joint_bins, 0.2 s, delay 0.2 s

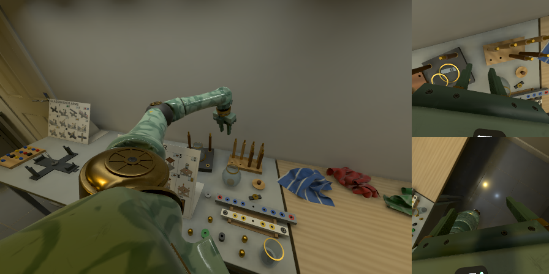R joints 36 133 -17 132 140 -70 43, 331 -398 411, 37 -1 -93, -1 -100 0, 110. L joints 74 75 -64 74 108 -96 47, 494 593 230, 23 8 -97, 34 -94 0, 37. Torso joints 366. Base. Head 62 34. Camera 98 78 622, 39 73 -56, 88 -47 0

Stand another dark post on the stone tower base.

128 128 128 128 128 128 128 255 135 106 129 118 125 120 123 85 128 128 128 128 128 128
